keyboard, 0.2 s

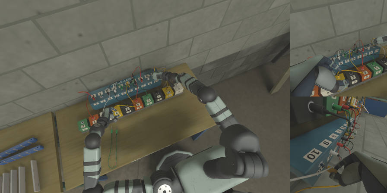R 14 952 690, -18 54 82, -98 -1 -21, 3, tips 14 28 104, 14 50 104, 5 38 54, -8 36 48. L -224 836 330, 50 81 30, 50 1 -87, 16, tips 13 -20 104, 13 -60 105, 5 -37 62, -8 -34 56. Base. Camera 1915, -6 89 46, 100 6 0

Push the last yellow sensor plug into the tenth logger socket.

R> f8 x3 thumb -2 2 -1
